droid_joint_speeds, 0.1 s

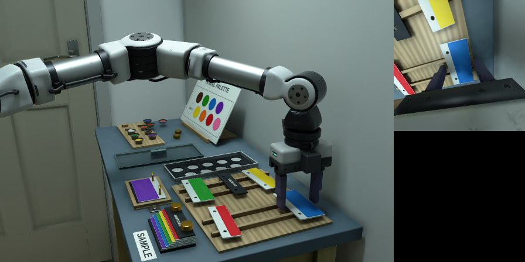R joints -23 99 102 75 78 81 -142, 838 -141 28, 0 0 -100, 100 3 0, 65. Torso joints 571. Base. Camera 460 -749 407, 26 91 -31, 96 -28 -2

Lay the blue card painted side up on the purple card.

[0.00, 0.00, 0.00, 0.00, 0.00, 0.00, 0.00, 0.56, 0.000, 0.000, 0.000, 0.00]
